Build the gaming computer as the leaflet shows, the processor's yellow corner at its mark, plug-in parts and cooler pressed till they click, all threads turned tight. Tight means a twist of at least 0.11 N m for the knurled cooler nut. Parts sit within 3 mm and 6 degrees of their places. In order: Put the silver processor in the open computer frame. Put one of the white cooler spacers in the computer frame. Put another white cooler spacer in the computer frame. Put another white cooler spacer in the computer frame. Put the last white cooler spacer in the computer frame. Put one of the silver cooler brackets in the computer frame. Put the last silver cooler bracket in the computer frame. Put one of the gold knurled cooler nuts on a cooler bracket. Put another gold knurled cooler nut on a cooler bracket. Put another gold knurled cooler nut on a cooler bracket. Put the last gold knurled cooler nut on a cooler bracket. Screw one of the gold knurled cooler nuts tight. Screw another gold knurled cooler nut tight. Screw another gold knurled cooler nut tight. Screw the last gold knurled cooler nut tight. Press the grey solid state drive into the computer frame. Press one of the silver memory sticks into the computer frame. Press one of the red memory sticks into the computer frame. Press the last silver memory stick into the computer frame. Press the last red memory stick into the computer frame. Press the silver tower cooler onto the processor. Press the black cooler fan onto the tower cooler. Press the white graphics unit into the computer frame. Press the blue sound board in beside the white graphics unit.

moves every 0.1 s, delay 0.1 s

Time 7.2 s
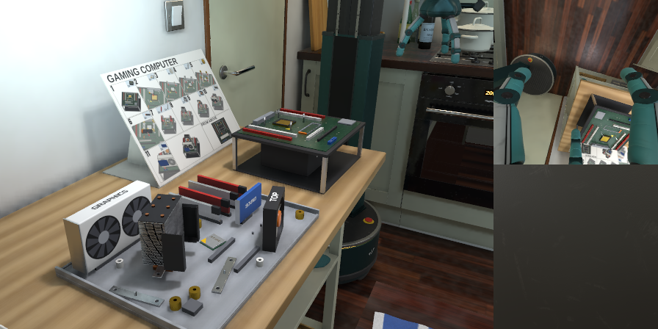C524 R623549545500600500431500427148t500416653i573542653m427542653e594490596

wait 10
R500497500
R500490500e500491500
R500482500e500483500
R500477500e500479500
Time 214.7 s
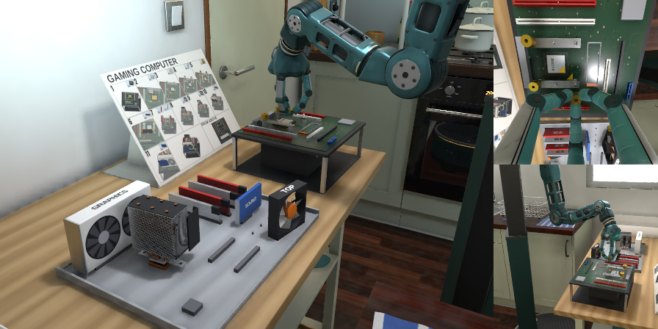C524 R526579514507599510547506412012t500486652i512507653m487507652e575541448

Rt500510495i485492491m514493492
Ri486492492m513494493
Rm513494493
R500501500m513494493
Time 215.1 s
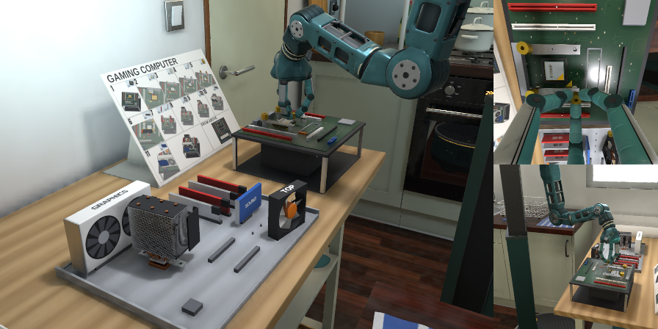C524 R527581515507599510547506412012t500486652i512507653m487507652e576541448

R499504500
R497508500
R498509500
R499508500
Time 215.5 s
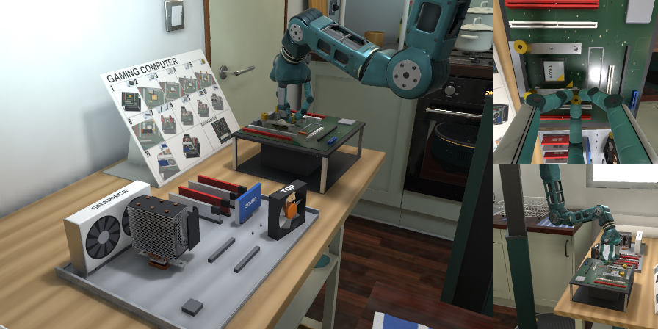C524 R526584515507599510547506412012t500486652i512507653m487507652e576541448

R500505500
R500503499500501501500
Rt500511494i483491490m514493492
Rt500511495i484491491m513494493
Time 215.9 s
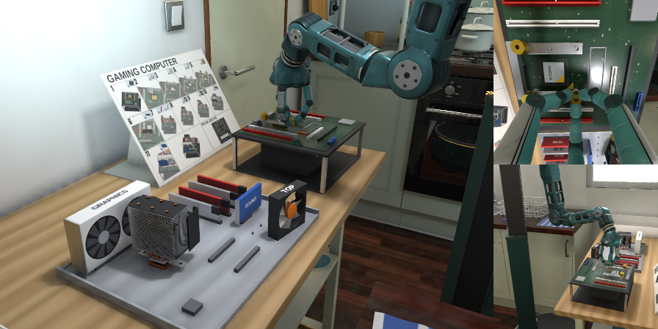C524 R526585515506599511546507411012t500486652i513507653m488507651e576541448

Rt500509496i487493493m511495495
Rt500503499i496498498m504498499
Rt500499500i501500500m499500500
Rt500499500m499501500
R500501499t500498500i501501500m498501500
Rt500498500i502501500m498501500
Rt500497500i503502500m497502500
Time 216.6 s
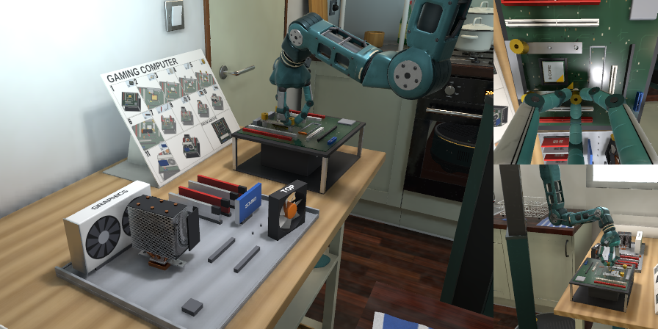C524 R526585515506599511546506411016t500483653i514508653m486508652e576541447

Rt500498499m498501499
Rm498501500
Rt500499500
Ri501500499m499501501
hold
R500498500
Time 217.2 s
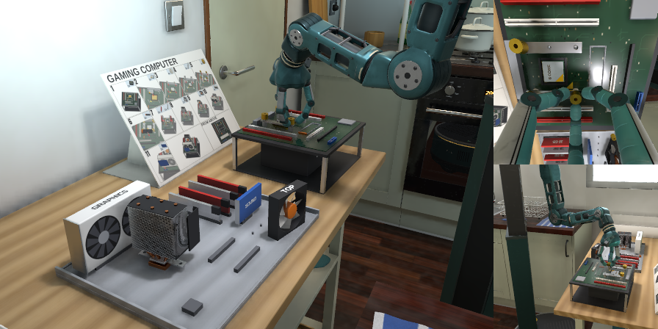C524 R526585515506599510546506411023t500480652i517510653m483510652e576541447

R500491500
R500484500
R499487500
hold
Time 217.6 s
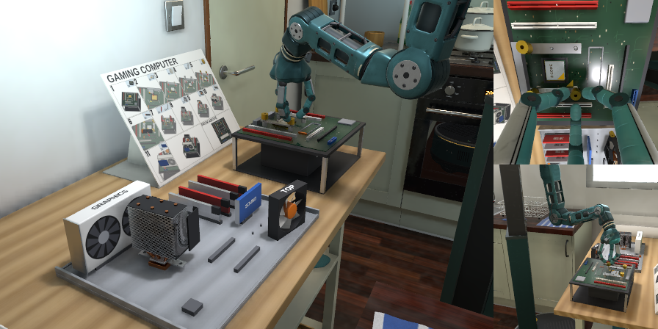C524 R526581515506599511546507411024t500480652i518510652m483510652e576541448

R500500500
hold
R500499499t500497500i502501500m497502500
R499492490499499500500t500491500i507504500m492505500
R498487478499497500500t500490500i508505500m491505500
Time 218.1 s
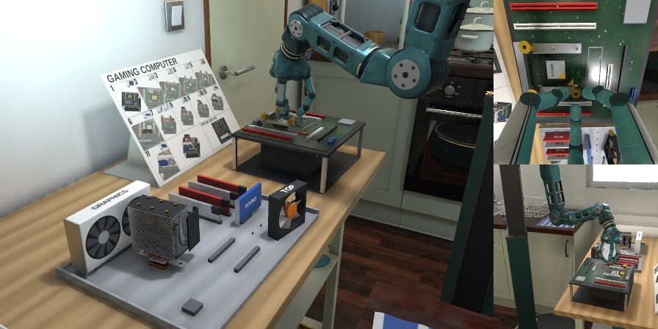C524 R526580515506599510546506411027t500478652i519511652m482511652e575541448

R497492460499495500500
R496502445498494500500
R495507437497492501500
R495508436496491501500
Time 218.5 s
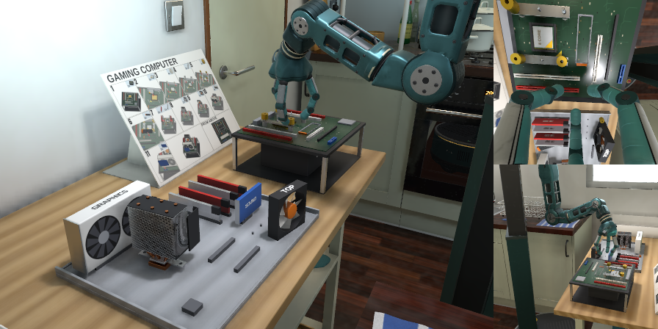C524 R524578497505599509552505415044t500470652i526515652m474515652e581542442

R495508436496490501500
R495508437496489501500
R495508437495489501500
R495508436495490502500
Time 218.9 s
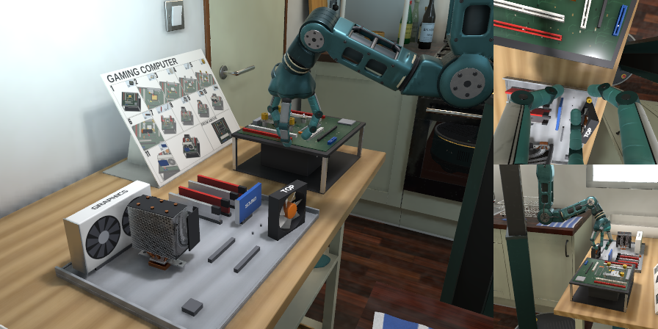C524 R522581470503600505565502424044t500469652i526515652m474515652e592542437

R494507436496491502500
R495507438497493501500
R495506448497495501500
R496505460497497501500
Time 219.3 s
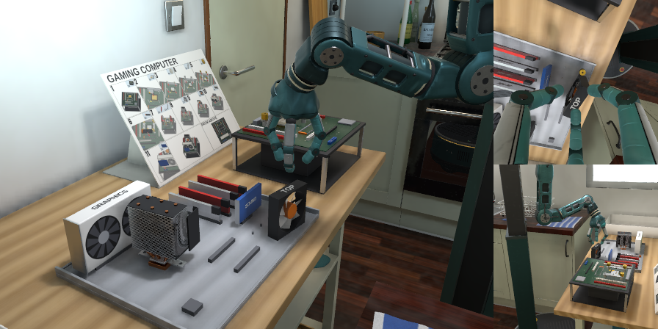C524 R520584444501600502573501432044t500469652i526515652m474515652e596541440

R497503478498498500500
hold
hold
R500500500
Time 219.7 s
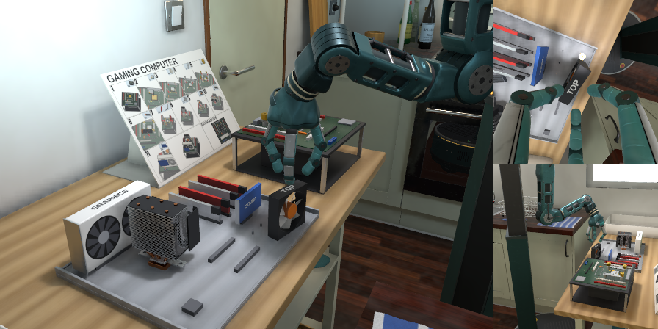C524 R519585436500600500575500434044t500469652i526515652m474515652e594542442

R500502499
R500513499500501500500
R500524499
R500525499
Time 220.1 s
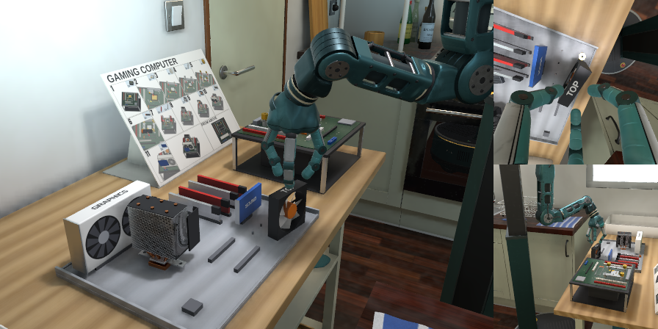C524 R519589436500600500574500433044t500469652i526515652m474515652e594541442

R500519499
R500510500
hold
hold
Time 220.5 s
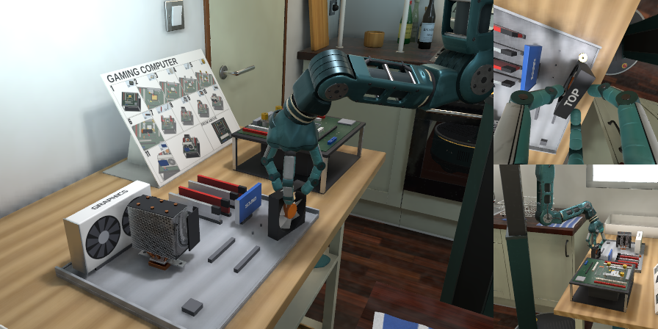C524 R519595436500600500574500433044t500469652i526515652m474515652e595541442

hold
Rt500505500i496498500m504498500
hold
Rt500505500i496498500m504498500
Rt500505500i496498500m504498500
Rt500500499i496497500m501499500
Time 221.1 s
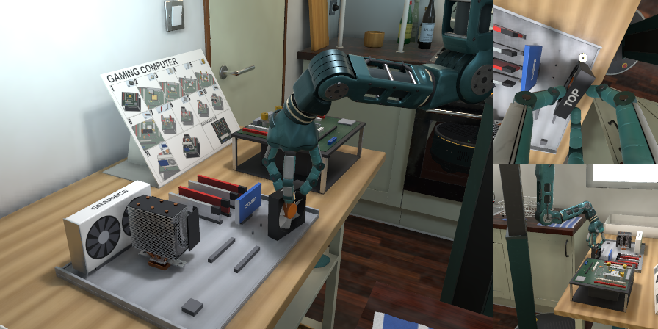C524 R519595436500600500574500433037t500474653i523514653m477513652e595541442

Rt500499500i495497500m499500500
Ri495497500
Rt500505499i495497498m505497498
Rt500514494i486492492m516491493
Rt500522490i477487486m525486487
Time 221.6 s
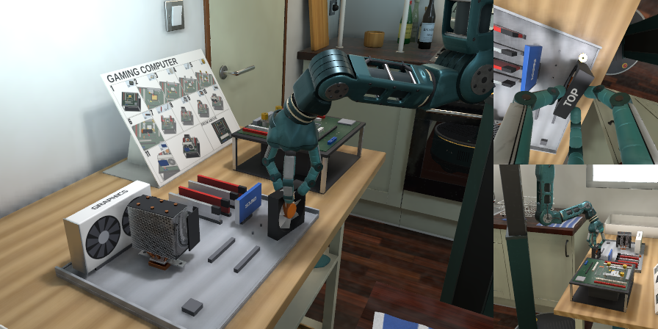C524 R519595436500600500574500433034t500473653i520512653m477513652e595541442

Rt500524489i476486485m523487487
Rt500523489m521488487
R501500499m519489488
Ri481489487
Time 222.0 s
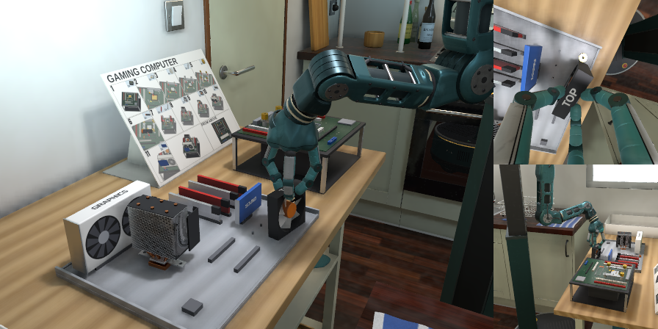C524 R519595436500600500574500433024t500473653i515508650m485509650e595541442

R502499498
R502499498
R502500498
R502500498
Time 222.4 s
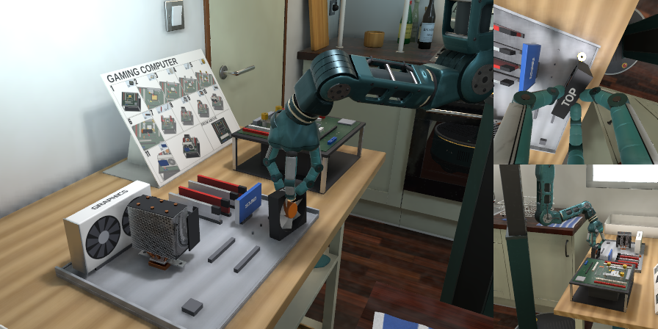C524 R519595435500600500574500433023t500472653i513508650m486508649e595541442

hold
hold
hold
hold
R500490500
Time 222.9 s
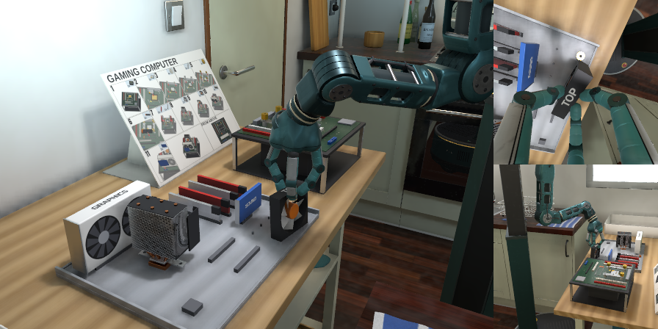C524 R520595435500600500574500433023t500472653i513508650m486508649e596541443

R499482498500500501500
R490481489501500503500
R483487481503500504500
R484501483503500503500
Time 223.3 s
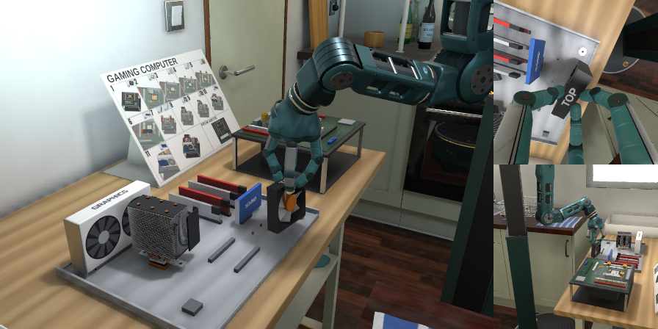C524 R517589432497600501574503433023t500472653i513508650m486508649e594541443

R491513490
R497512497500500501500
R500504500
hold
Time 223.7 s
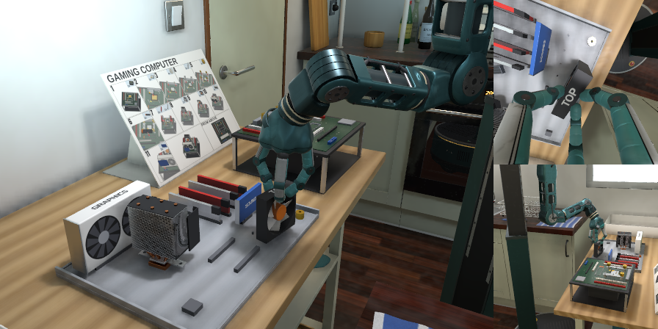C524 R514593428495600503574506433023t500472653i513508649m487508649e589542441

hold
R499506499
R499511499
R500509500
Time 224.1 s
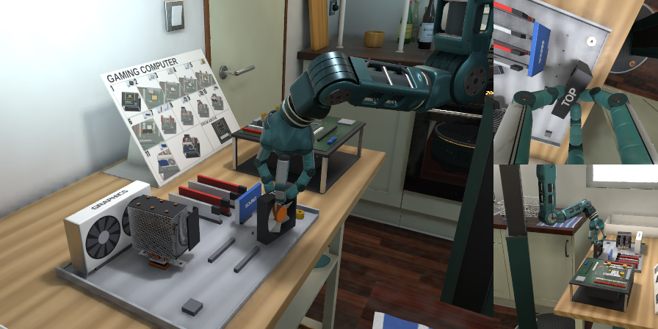C524 R514594428495600503574506433023t500472653i513508649m487508649e590542442

hold
hold
R500500500t500519492i486492491m513492492
Rt500507498i495497498m505497498
